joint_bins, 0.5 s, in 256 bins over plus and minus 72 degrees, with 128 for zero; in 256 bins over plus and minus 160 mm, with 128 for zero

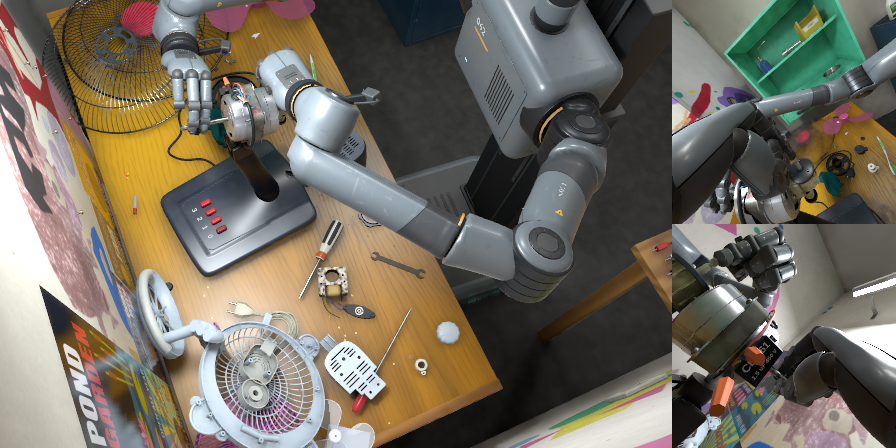R joints 58 37 -19 72 137 -60 -78, 673 -14 416, 25 87 -42, -17 47 87, 0, tips 17 40 123, 24 54 124, 6 57 124, -14 43 56. L joints 100 68 -81 95 -35 46 137, 519 -28 442, 7 -34 -94, -21 91 -35, 0, tips 24 -43 81, 23 -47 124, 6 -44 75, -13 -40 67. Torso joints 593. Base. Camera 676 587 1384, -16 -35 -93, -94 33 4

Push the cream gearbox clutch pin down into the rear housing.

127 130 128 132 129 130 127 0 128 128 128 128 128 128 128 128 128 128 128 128 130 129 129 129 128 129 130 0 128 128 128 128 127 128 128 128 128 128 128 128 128 128 128 128
